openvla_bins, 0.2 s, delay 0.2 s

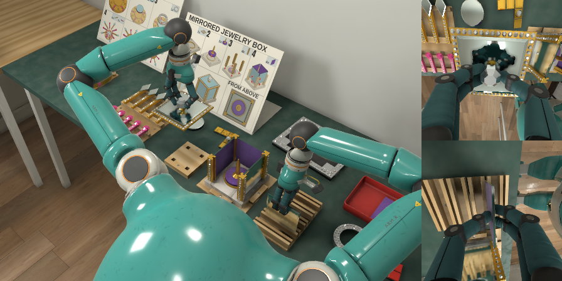R 197 176 1133, -10 79 60, -64 41 -65, 0, tips 0 -7 145, 12 8 146, -12 8 146. L -85 -116 1266, 0 71 70, 76 45 -46, 22, tips 0 19 144, 12 -19 146, -12 -20 146. Base. Camera 1798, 0 -71 -70

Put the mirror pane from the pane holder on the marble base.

128 125 125 128 128 128 0 128 128 128 128 128 128 128 128 128 128 128 128 128 128 128 14 128 128 128 128 128 128 128 128 128 128 128 128
